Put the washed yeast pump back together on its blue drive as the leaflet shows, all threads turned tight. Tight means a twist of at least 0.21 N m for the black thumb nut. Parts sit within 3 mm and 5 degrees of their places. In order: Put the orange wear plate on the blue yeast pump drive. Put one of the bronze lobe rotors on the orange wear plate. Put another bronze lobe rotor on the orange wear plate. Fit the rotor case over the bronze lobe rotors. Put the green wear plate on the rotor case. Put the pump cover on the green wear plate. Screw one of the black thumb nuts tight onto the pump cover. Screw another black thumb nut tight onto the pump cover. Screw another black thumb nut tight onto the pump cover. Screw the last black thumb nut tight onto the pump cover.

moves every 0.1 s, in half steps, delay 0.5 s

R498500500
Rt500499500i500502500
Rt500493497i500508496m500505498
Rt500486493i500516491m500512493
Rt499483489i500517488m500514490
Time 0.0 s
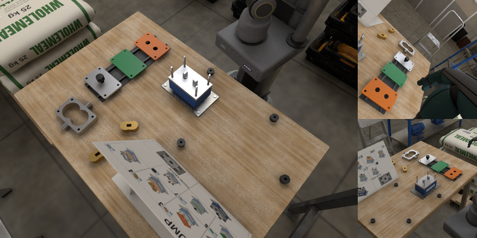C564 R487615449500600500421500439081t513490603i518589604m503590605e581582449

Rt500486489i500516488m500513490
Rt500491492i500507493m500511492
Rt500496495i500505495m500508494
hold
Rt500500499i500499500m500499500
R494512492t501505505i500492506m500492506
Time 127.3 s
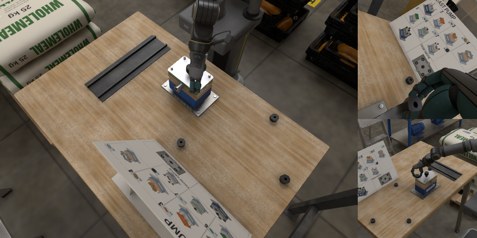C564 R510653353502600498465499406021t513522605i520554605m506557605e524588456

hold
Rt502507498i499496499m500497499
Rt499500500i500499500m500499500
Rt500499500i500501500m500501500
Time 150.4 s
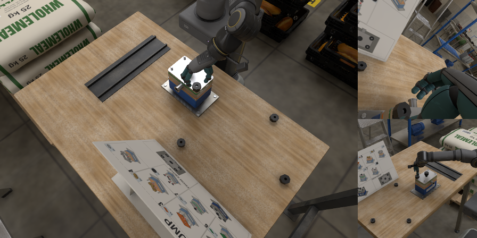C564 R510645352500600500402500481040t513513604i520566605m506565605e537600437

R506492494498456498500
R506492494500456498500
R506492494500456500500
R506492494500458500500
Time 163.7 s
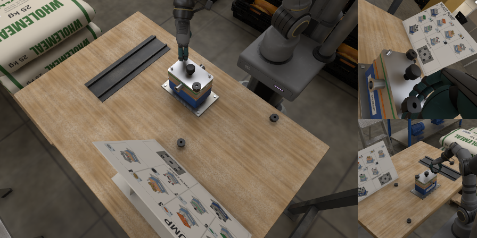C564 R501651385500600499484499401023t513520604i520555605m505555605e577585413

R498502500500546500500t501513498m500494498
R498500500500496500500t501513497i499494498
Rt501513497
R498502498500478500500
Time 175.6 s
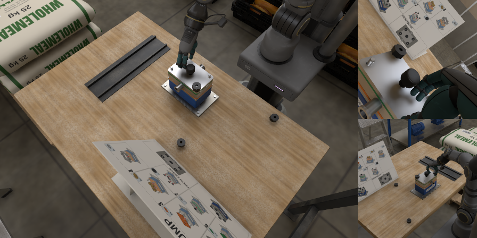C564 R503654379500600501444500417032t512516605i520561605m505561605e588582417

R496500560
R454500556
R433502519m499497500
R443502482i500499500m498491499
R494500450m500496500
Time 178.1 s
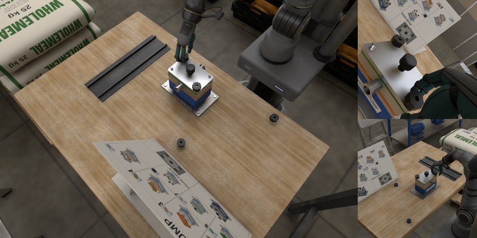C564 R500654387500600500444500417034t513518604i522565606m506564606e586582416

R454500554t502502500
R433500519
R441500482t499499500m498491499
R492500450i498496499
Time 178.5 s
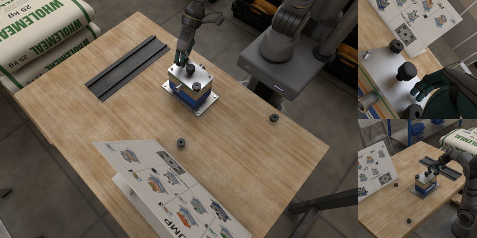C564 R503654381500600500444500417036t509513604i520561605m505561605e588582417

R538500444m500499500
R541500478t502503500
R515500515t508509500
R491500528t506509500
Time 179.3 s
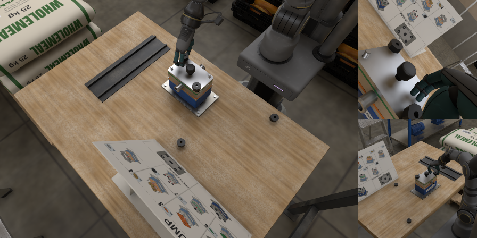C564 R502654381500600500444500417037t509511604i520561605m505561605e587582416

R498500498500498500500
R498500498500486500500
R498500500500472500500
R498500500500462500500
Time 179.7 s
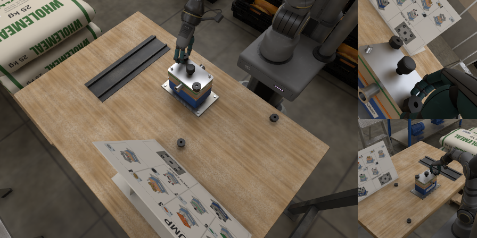C564 R501654385500600500443500417030t513518604i520561605m505561605e587582416

R500500500500458500500
R500500500500458500500
R498500500500458500500
R498500500500460500500
R498500500500460500500
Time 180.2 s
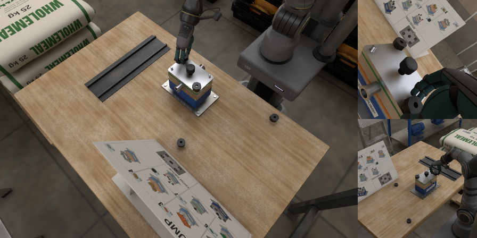C564 R501654385500600500453500412031t513517604i520561605m505561605e585583415

R500500500500460500500e465518473
R500500500500458500500
R498500500500458500500
R498500500500458500500
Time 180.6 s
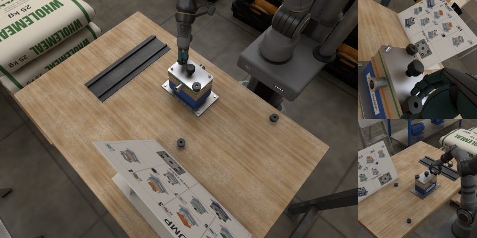C564 R501654385500600500478500403031t513517604i520561605m505561605e579585410

R498500500500460500500
R500500498500460500500
R500500500500466500500
R500500500500472500500
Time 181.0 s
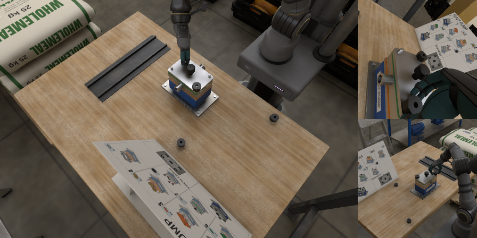C564 R501654385500600500504500400031t513517604i520561605m505561605e573587405

R500500500500482498500
hold
hold
hold
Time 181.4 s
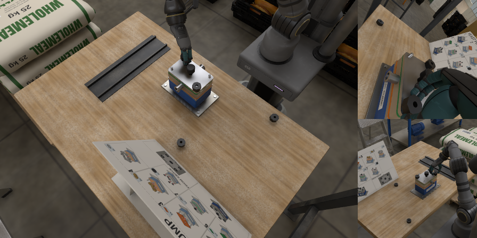C564 R501654385500600500529500404031t513517604i520561605m505561605e567591403

Rt500503500i500499500m500497500
Rt500505500i500496500m500495500
Rt500505500m500495500
Rt500499500m500495500
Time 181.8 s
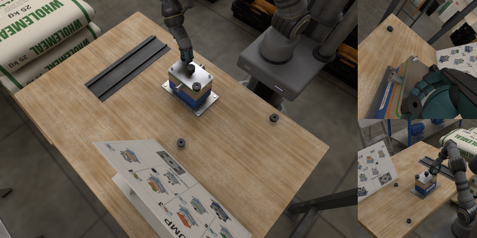C564 R501654385500600499539499408031t513517604i520561605m505561605e564593402

Rt500499500i500497501m500497500
Ri500497501m500500499
Ri500496500
Ri500493500m500501500
Rt501509498i500495498m500497499
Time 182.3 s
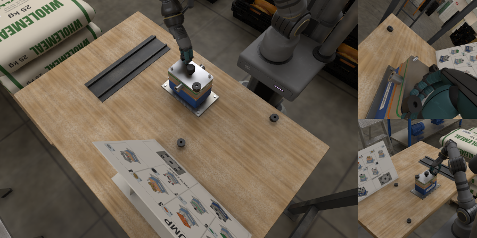C564 R501654385500600499539499408025t512519605i520557605m505557606e564593402

Rt502522494i499490496m500490497
Rt503532488i497485494m499485494
Rt504534486i497483493m499486493
Rt503526491i498486495m499490496
Rt503523493i498487496m500491497
hold
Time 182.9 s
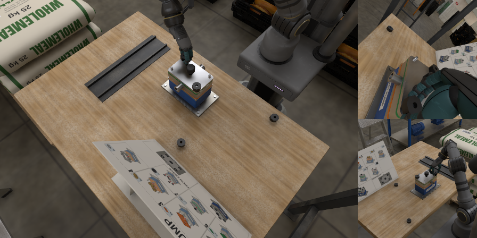C564 R501654384500600499539499408025t512518605i520554606m505556605e564593402

hold
R500500500500516500500
R500500500500534500500
R500500500500546500500
R498500500500548500500t505525491m500490495
R498500500500548500500t507528490i498486495m500488495
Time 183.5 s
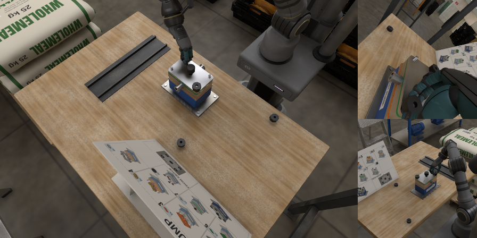C564 R501654385500600499539499408021t512520604i520554605m505554605e564593402

R498498500500548500500t509531488i498484494m499486494
R498498500502548500500t510532486m499485493
R498498500502546500500t511532487
R498498500500536500500i496484493
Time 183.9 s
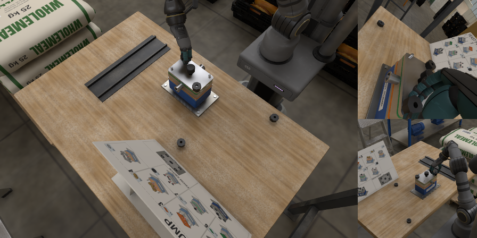C564 R501654385500600499523499403021t509520604i520554605m505554605e567591404

R498498500500526500500
R498498500500520500500t513531487
R498498500500518502500
R498498500500516502500t515532487
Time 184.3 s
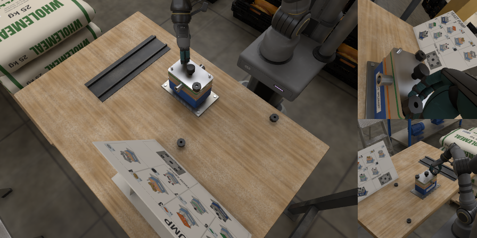C564 R501654385500600500494500400019t507522604i521553605m505555605e574587407

R498498500500516500500
R498498500500516500500
R498498500500518500500t516532486
R498498500500518500500
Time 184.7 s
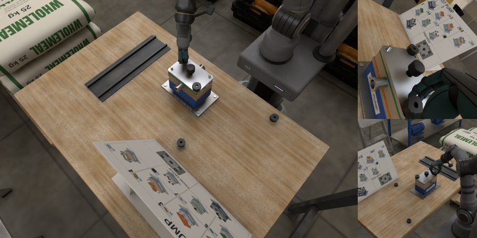C564 R501654385500600500475500403019t506522604i520552605m506555605e579585409

R498500500500518500500
R500500500500516500500
R500498500500516500500
R500498500500518500500t516532485i497483493
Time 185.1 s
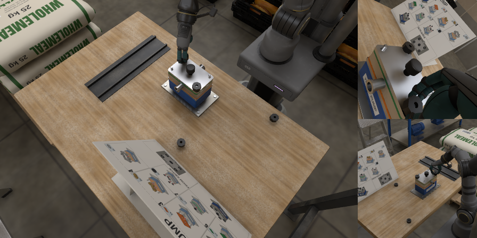C564 R501654385500600499466500406019t507521604i520552605m506555605e581584411

R500498500500518500500
R500498500500518500500
R500498500500518500500t517532485i495483493m499484492
R500498498500518500500
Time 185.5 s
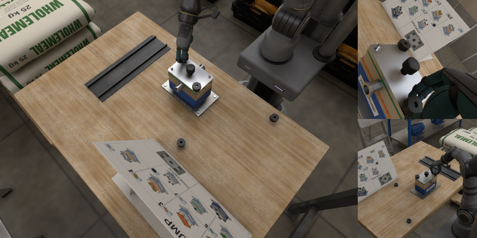C564 R501654385500600500457499410020t508521604i521553605m506555605e583583413

R500500500500498500500
hold
Rt518533485
hold
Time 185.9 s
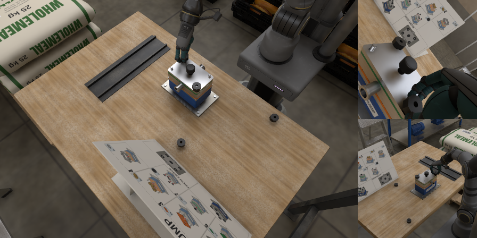C564 R501654385500600499448499415019t508522604i522553605m506555605e586583415

hold
R502500500500512500500
R502500500500524500500
R502500498500530500500
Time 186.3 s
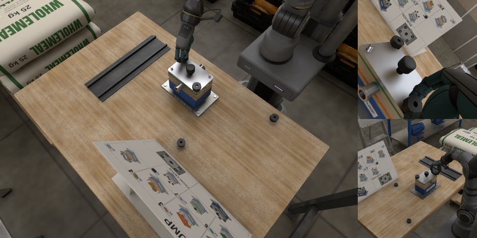C564 R500654385499600499447499415020t510521604i519554605m507554605e586582415

R502500498500532500500
R502500498500532500500
R502500500500534500500
R500500500500534498500m497483492
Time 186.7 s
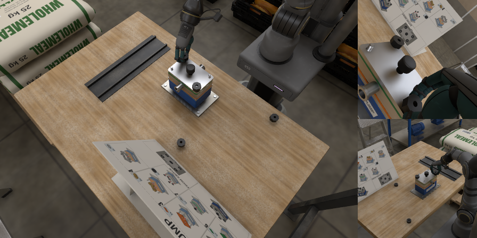C564 R500654385499600499445499417020t511521604i519554605m507554604e586582416

R500498500500532498500
R500498500500522500500
hold
hold
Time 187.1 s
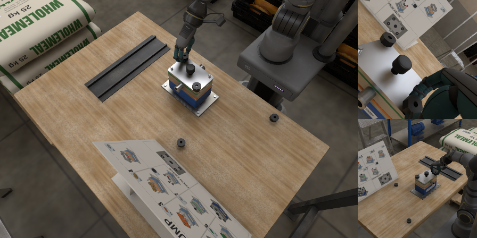C564 R500654385499600500430499428020t507522604i519554605m507555605e589582419

hold
R496500506500504500500t505525488m499482491
Rt490507497i500488495m500488494
Rt490497503
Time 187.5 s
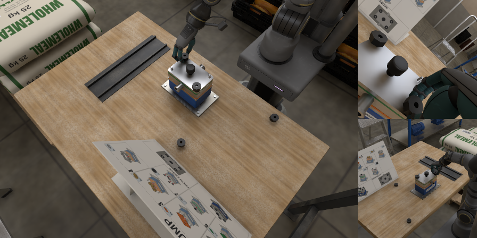C564 R501654384499600500421499439020t505522603i519553605m505555605e591582422

Rt491501502i499486495m502486495
Rt494501502i499487496m500486495
R502496512t493491506i500496498m499494498
R504496512t490475509i502510500m500507500
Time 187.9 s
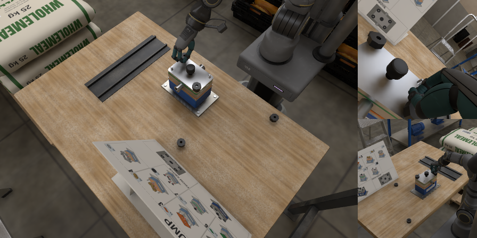C564 R500655383499600499420499440000t527550592i517547603m503551603e591582421

R504496512t490471509i501514500m500514500
R502494510t491466510i501516501m501514500
R500492512t488459509i501511500
R505484514t486454507i500506500m500504500
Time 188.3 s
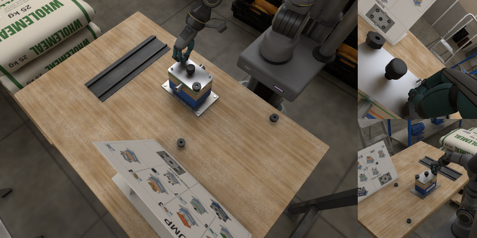C564 R500654383499600499419499441000t525549595i518547605m506551605e591582421

R507464516t484449505i500502500
R507448520t480447502m500499500
R498450508t487479499
R498460498t500508501
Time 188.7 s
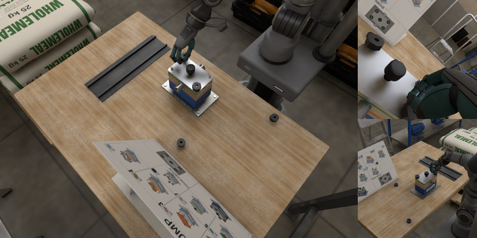C564 R500653383499600499419499441007t524544596i520562605m506564605e592582422

R500476498t506519503
Rt506517502
hold
hold
